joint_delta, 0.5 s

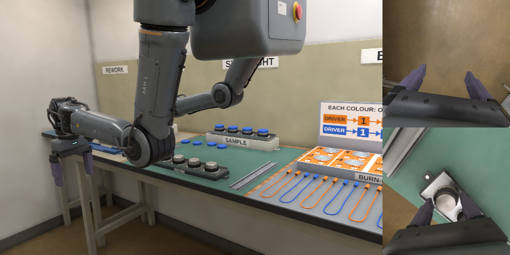R joints 29 7 5 54 -28 -82 -123, 576 -303 46, 0 0 -100, -60 -80 0, 64. L joints 12 -3 -2 91 -11 -104 13, 500 200 132, 0 0 -100, 0 100 0, 94. Torso joints 569. Base. Camera -315 687 450, 58 -79 -21, -81 -58 -6

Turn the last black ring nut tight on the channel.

R573572386396230608188500 L501500500499500500500500 B500500500
